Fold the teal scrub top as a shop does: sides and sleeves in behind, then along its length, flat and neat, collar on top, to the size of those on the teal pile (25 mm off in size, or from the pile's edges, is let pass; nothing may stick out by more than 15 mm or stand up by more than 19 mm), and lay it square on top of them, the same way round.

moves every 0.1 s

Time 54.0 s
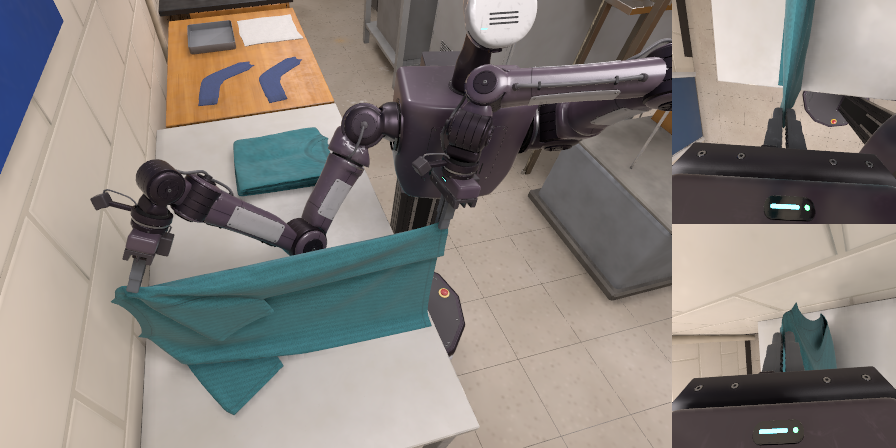C550 R398668350464578448479547586003e476691398 L551667388491597479477519595004e631585396

R502499499 L502500499 B498499500
R502498498 L502500499 B497499500
R502498498 L502499498 B496499500
R502498497 L503499497 B495499500
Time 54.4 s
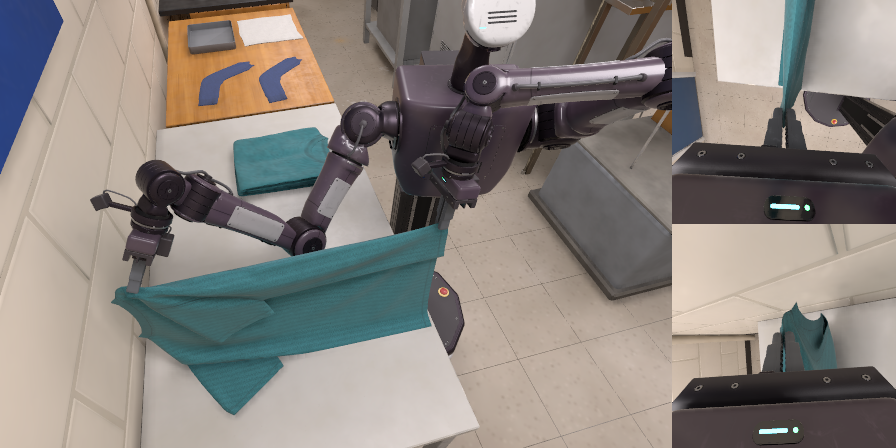C550 R398668350464578448479547586003e475691400 L551668388491597479477519595004e631585397

R503498496 L503499496 B494499500
R503498495 L503499495 B494498500
R503499494 L504499495e502499501 B493498500
R502499493 L503499494e502499501 B492498500
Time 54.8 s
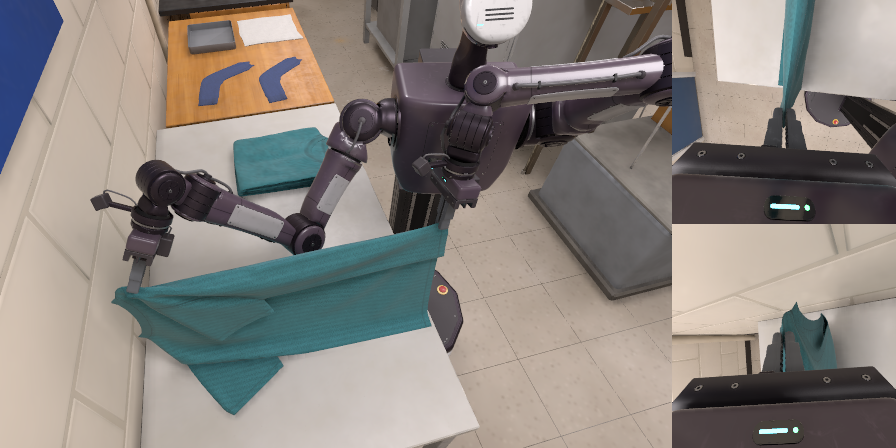C550 R398668350464578448479547586003e475691402 L551668388491597479477519595004e632586400

R503499493 L503499493e502501500 B491498500
R504498493 L504500493e502502499 B491498500
R504498492 L504499492e502501498 B491498500
R504498491 L504499491 B490497499
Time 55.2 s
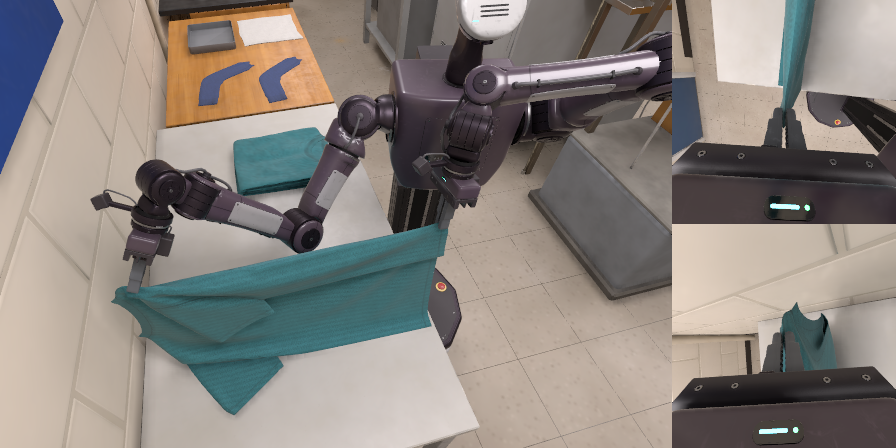C550 R398667350464578448479547586003e473690406 L551667388491597479477519595004e632586404

R504499490 L505500490 B489497500
R503499490 L504499490 B488497500
R504498490 L504499490 B487497500
R505498489 L505499489 B487497500
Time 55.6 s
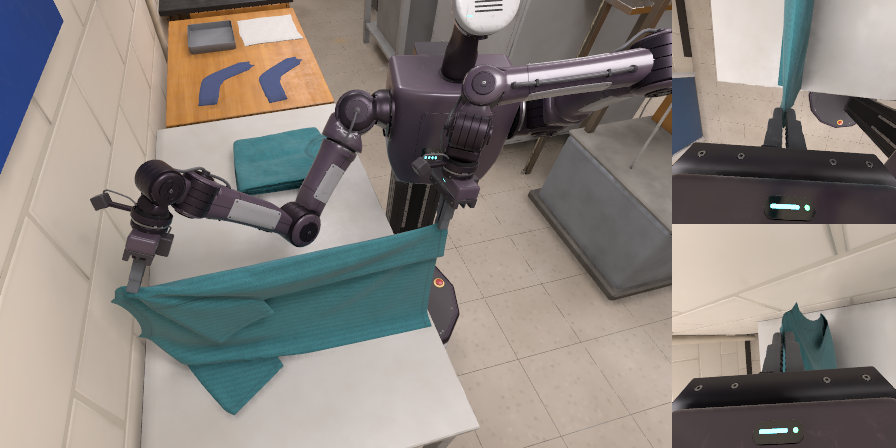C550 R398668351464578448479547586003e472690411 L551668388491597479477519595004e632587409

R504498489 L505499489 B487497500
R505498487 L505499487 B486497500
R505499487 L505500486 B486496500
R505498487 L505499488 B486496500
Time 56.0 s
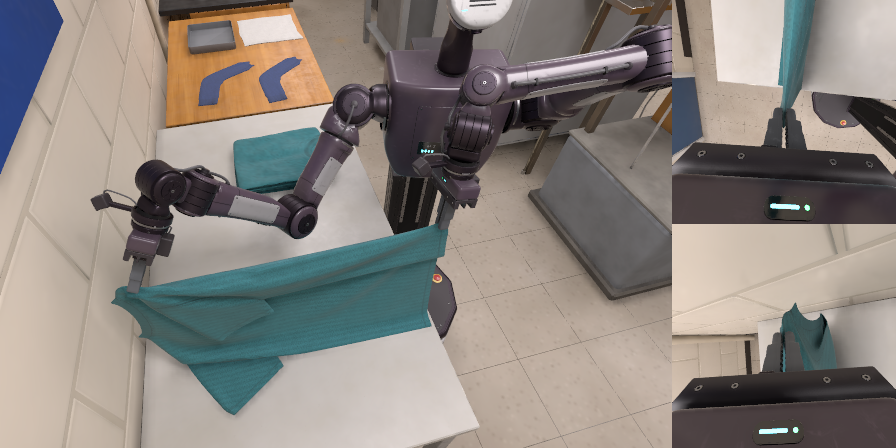C550 R398668351464578449479547586003e470689416 L551668388491597479477519595004e631588414

R504498487 L505499487 B485496499
R505499486 L505499486 B484496499
R506498486 L506499486e500500500 B484496500
R505498486 L506499486 B484496500
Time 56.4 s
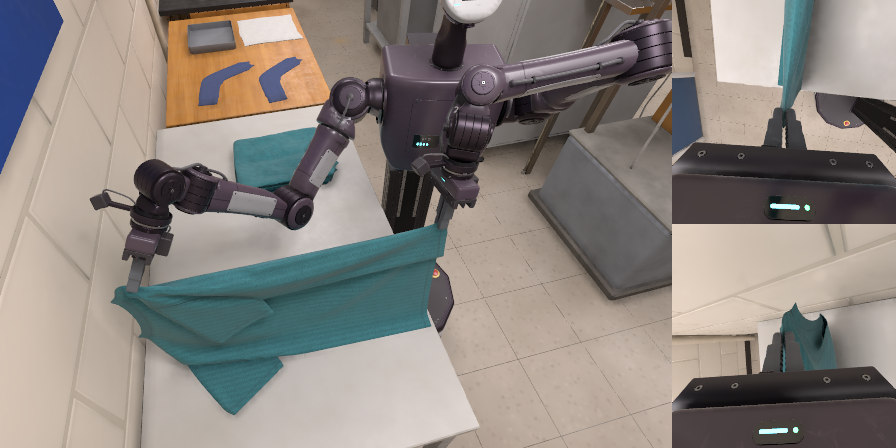C550 R398668351464578449479547586003e467687422 L551668388491597479477519595004e630588420

R505498486 L506499486 B484496500
R505498485 L505499486 B484496500
R506499485 L505499485 B484496500
R505498485 L506499485 B484496500
